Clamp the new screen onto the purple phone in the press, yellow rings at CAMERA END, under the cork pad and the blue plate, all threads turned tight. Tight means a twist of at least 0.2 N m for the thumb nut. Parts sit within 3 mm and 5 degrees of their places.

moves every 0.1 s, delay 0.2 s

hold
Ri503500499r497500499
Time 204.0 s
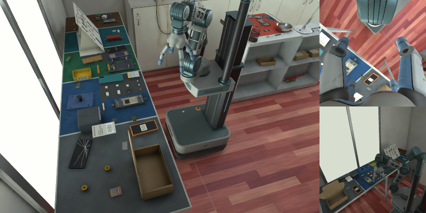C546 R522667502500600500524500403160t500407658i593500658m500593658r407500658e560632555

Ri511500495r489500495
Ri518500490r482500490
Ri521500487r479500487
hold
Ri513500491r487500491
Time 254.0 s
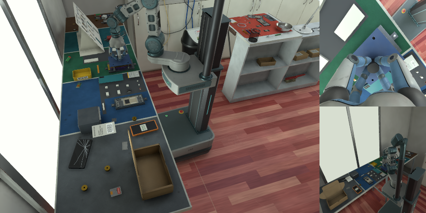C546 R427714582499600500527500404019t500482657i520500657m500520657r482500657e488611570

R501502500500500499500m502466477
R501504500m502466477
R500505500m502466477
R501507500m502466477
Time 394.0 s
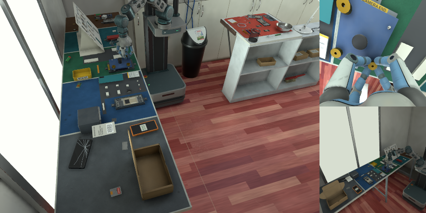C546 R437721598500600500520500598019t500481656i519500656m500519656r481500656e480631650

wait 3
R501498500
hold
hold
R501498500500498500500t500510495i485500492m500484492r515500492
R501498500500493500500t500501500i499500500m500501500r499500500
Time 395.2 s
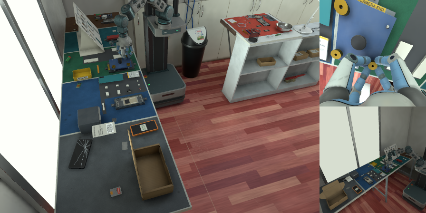C546 R437721598500600500510500599023t500479657i521500657m500521657r479500657e479631650

R500500500500438500500t500498500i503500500m500503500r498500500
R500500500500437500500t500498501r497500501
R500500501500437499500t500498501i503500501
R500500500500438499500t500498501m500502501
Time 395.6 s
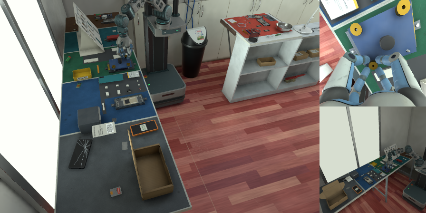C546 R437721597500600500430500571029t500476656i524500657m500524657r476500656e478629651

R500500500500438500500
R500500500500438500500m500501500r499500500
R500500500500438500500
R500500500500438500500
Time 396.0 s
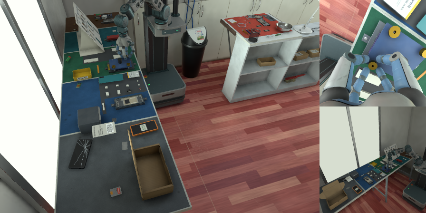C546 R437721597500600500401500490034t500474657i526500657m500526658r474500657e476628651

R500500500500437500500
R500500500500437500500
R499500501500438500500
R500500500500438500500
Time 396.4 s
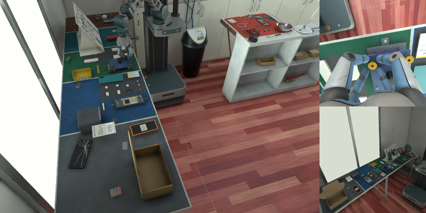C546 R437721597500600500446500416034t500473657i527500657m500527657r473500657e474627652

R500500500500438500500
R501500500500438500500
R500500500500438500500
R500499500500437500500
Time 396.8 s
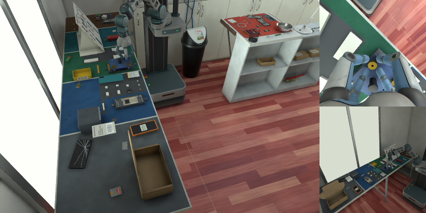C546 R437721597500600500532500405034t500473657i527500657m500527657r473500657e472626653

R500499500500437500500
R500500500500438500500e498499501
R500500500500438500500
R500500500500438500500
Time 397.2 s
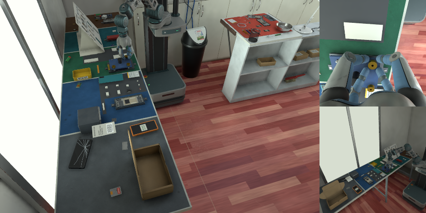C546 R437721598500600500594500466034t500473657i527500657m500527657r473500657e470626655

R499500500500438500500
R500500500499442500500
R501500500499462500500
hold
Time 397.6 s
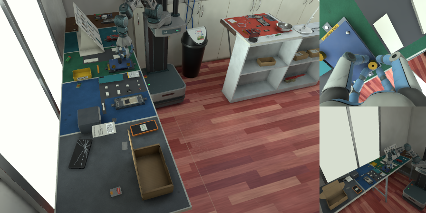C546 R437721598500600500585500552034t500473657i527500657m500527657r473500657e468626655

R500499500500498500500
hold
R500500500
hold
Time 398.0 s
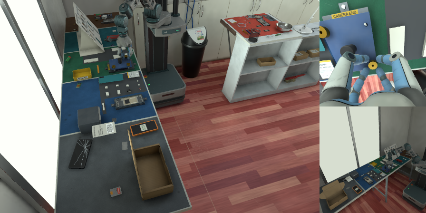C546 R437721597500600500563500577034t500473657i527500657m500527657r473500657e467625656

hold
R500501500
hold
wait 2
R500500500500501500500t500505500i495500500m500496500r505500500
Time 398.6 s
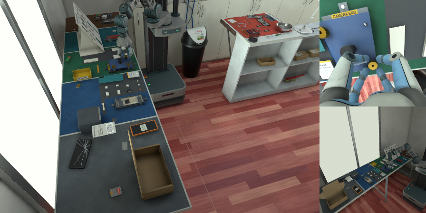C546 R437721597500600500564500577034t500473657i527500657m500527657r473500657e467626656

R500500500500502500500
R500500500500504500500t500505500i495500500m500496500
R500500500500506500500t500505500i495500500m500496500r505500500
R500500500500511500500t500505500i495500500m500496500r505500500
R501500500500518500500t500501500i497500500m500496500r505500500
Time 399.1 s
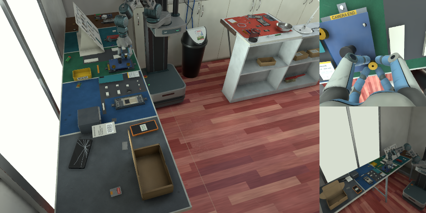C546 R437721598500600500566500575026t500478658i522500658m500523657r477500657e467626656

R501500501500535500500t500504498i493500497m500495498r505500498
R501500501500551500500t500512493i481500490m500483491r517500491
R500500500501559500500t500520488i470500481m500473483r528500482
R500500500501560500500t500522487i468500479m500470481r531500480
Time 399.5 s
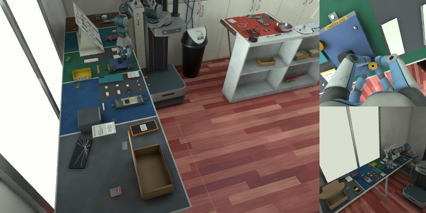C546 R437721598500600499585500553022t500480658i521500658m500521658r480500658e468625656

R501499500500560500500t500521488
R501499500500561500500
R501499500500561500500t500520489
R501499500500561500500
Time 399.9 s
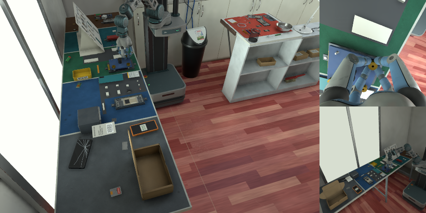C546 R437721598500600500596500471018t500482657i519500657m500519657r481500657e470626654

R501499500500560500500
R501499500500560500500
R500499500500561500500
R500499500500561500500
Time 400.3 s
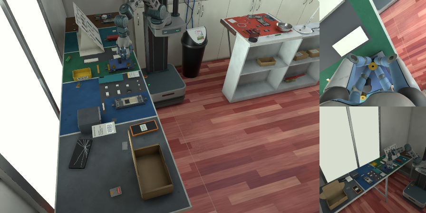C546 R437721598500600500539500408018t500482657i519500657m500519657r481500657e472626653

R500499500500560500500
R500499500500560500500
R500499500500561500500
R500499500500561500500
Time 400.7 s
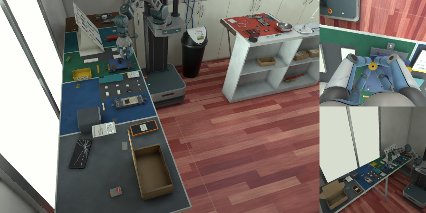C546 R437721598500600500455500411018t500482657i519500657m500519657r481500657e475627652

R500499500500561500500
R500499500500561500500
R500499500500561500500
R500499500500560500500
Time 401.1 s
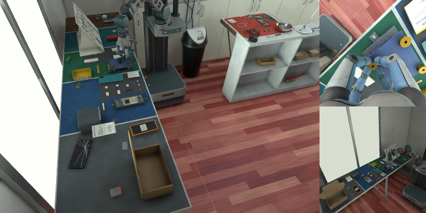C546 R437721598500600500403500477018t500482657i519500657m500519657r481500657e476628651

R500499500500560500500
R500499500500561500500
R500499500500561500500
R500499500500561500500
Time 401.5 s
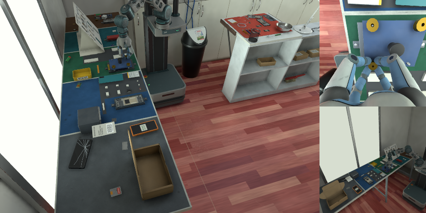C546 R437721598500600500420500559018t500482657i519500657m500519657r481500657e478630650

R500499500500560501500
R500499501500556501500
R500499501500537500500
hold
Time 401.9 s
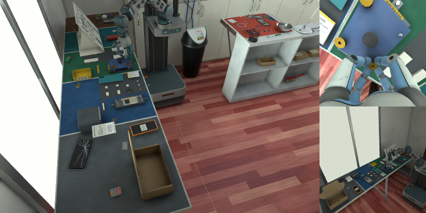C546 R437721597500600500494500600018t500482657i519500657m500519657r481500657e479631650

hold
hold
R500499501500498500500t500510495i483500491m500484492r516500491
R500499501500493500500t500501500i499500500m500501500r499500500
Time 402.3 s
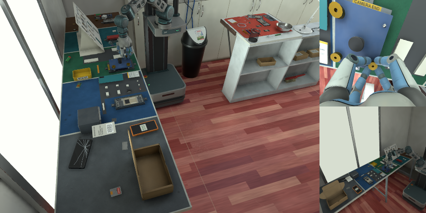C546 R437721597500600500526500597018t500482657i519500657m500519657r481500657e480631650

R500499500500473500500t500498500i502500500m500502500r498500500
R501499500500452500500t500496500i504500500m500504500r496500500
R500500500500440500500i504500499
R500500500500437500500m500503500
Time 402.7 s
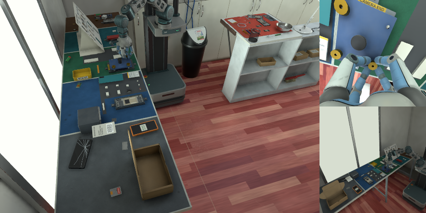C546 R437721598500600500510500599022t500480657i521500658m500521657r479500657e480631650

R500500500500437500500t500498500i502500500m500501500r498500500
R500500500500438500500m500501500r498500500
R500500500500438499500t500498500m500501500
R500500500500437499500i501500500
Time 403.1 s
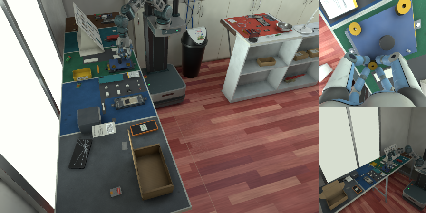C546 R437721598500600500430500571029t500477657i524500657m500524657r476500657e478630650

R500500501500437500500
R501500500500438500500
R500499499500438500500
R499500500500438500500
